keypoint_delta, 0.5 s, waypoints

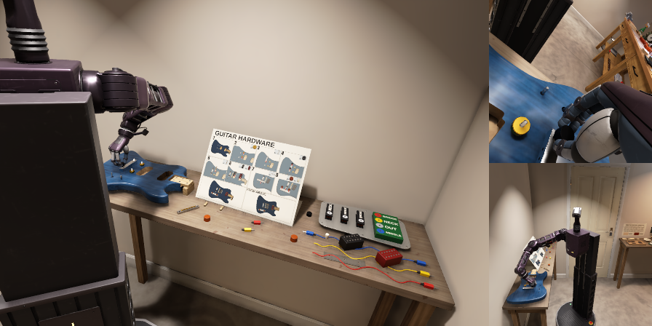R -499 564 1078, 0 100 0, -42 0 -91, 13, tips 13 25 104, 20 50 106, 6 53 105, -9 36 47, -18 35 43. Base. Camera 657, 3 44 90, 100 -7 0

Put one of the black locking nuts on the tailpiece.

R500506502495500484506500508t501509498i499495498m500496498r501499500l501499500 B500500500
